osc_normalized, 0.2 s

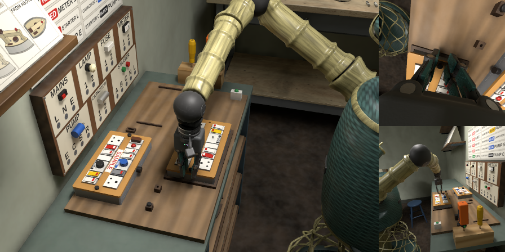R 599 133 82, 0 0 -100, 100 2 0, 23. Camera 329 1011 965, 23 -75 -62, -96 -29 -1

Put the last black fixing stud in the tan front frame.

[0.002, 0.005, 0.091, 0.000, 0.000, 0.000, 0.60]
